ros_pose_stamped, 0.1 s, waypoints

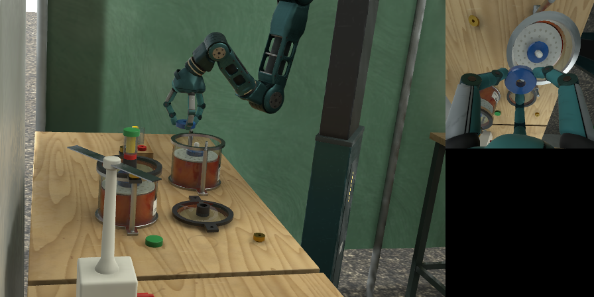R 296 253 198, 1 1 -100, -99 -12 -1, 50, tips 0 -32 152, 30 17 152, -30 17 152. Base. Camera -417 1915 660, 32 -90 -28, -93 -36 9
pose: {position: {x: 0.2956, y: 0.2529, z: 0.1983}, orientation: {x: -0.749, y: 0.662, z: -0.001, w: 0.006}}
gripper: {position: 0.0501}
thumb: {thumb_x: 0.0000, thumb_y: -0.0317, thumb_z: 0.1520}
index: {index_x: 0.0297, index_y: 0.0172, index_z: 0.1518}
middle: {middle_x: -0.0295, middle_y: 0.0170, middle_z: 0.1516}
base: {forward: 0.0000, left: 0.0000, turn_left: 0.000}

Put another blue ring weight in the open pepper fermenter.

pose: {position: {x: 0.2565, y: 0.2207, z: 0.1883}, orientation: {x: -0.749, y: 0.662, z: -0.001, w: 0.003}}
gripper: {position: 0.0363}
thumb: {thumb_x: 0.0000, thumb_y: -0.0044, thumb_z: 0.1397}
index: {index_x: -0.0031, index_y: -0.0021, index_z: 0.1335}
middle: {middle_x: 0.0025, middle_y: -0.0010, middle_z: 0.1346}
base: {forward: -0.0006, left: 0.0000, turn_left: 0.000}
